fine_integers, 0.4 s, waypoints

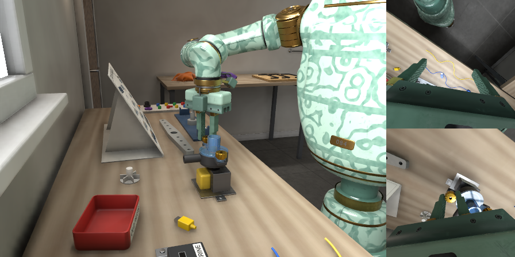R 391 -231 119, -1 0 -100, -30 95 0, 25. L 319 249 286, -1 0 -100, -1 100 0, 110. Base. Camera 847 327 366, -57 -77 -30, -81 59 0
39083,-23091,11904,4745,-31006,-46,2495,31945,24947,28649,123,-31306,5,11000,0,0,0

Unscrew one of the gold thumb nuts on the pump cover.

39124,-23176,11967,18737,-25173,-64,1,31941,24915,28643,123,-31305,-1,11000,9,-6,2
